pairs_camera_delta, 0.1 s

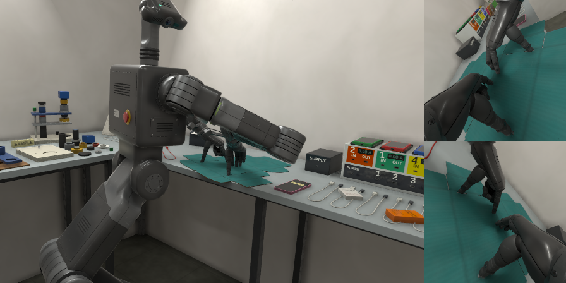R 81 113 1410, -3 96 26, 25 -25 94, 96, tips 15 -15 122, 21 106 124, 4 106 125, -13 107 122, -28 104 102. L 14 87 1516, 2 98 18, -98 -1 21, 73, tips 15 13 123, 15 -105 124, 6 -44 74, -10 -40 66, -21 -39 60. Base. Camera 395, 5 -98 -19

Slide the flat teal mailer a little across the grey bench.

R: position x=+12 y=+3 z=+12 rotation rx=+0.6 ry=-2.4 rz=-0.5 grip=-1 thumb thumb_x=+0 thumb_y=+3 thumb_z=+1 | L: position x=+6 y=+2 z=+10 rotation rx=+0.1 ry=-2.4 rz=-0.5 grip=-1 thumb thumb_x=+0 thumb_y=-1 thumb_z=+0 index index_x=+0 index_y=+0 index_z=+1 middle middle_x=+0 middle_y=+0 middle_z=+0 ring ring_x=+0 ring_y=+0 ring_z=+0 little little_x=+0 little_y=+0 little_z=+0 | base forward=+0 left=+0 turn_left=+0.0
